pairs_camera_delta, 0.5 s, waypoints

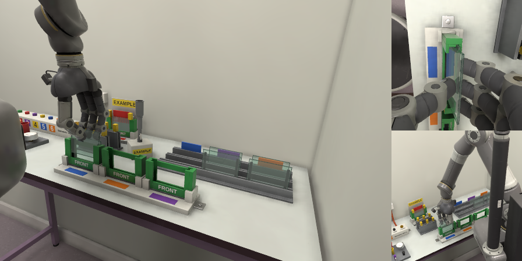R -305 4 625, -2 92 40, 38 -36 85, 0, tips 0 -12 176, 30 10 178, 0 10 178, -30 10 178. Camera 328, 7 -95 -30

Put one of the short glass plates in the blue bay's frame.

position x=+1 y=+13 z=+8 rotation rx=+0.4 ry=+0.3 rz=+0.5 grip=+10 thumb thumb_x=+0 thumb_y=-7 thumb_z=-1 index index_x=+0 index_y=+7 index_z=+0 middle middle_x=+0 middle_y=+6 middle_z=+0 ring ring_x=+0 ring_y=+6 ring_z=+0
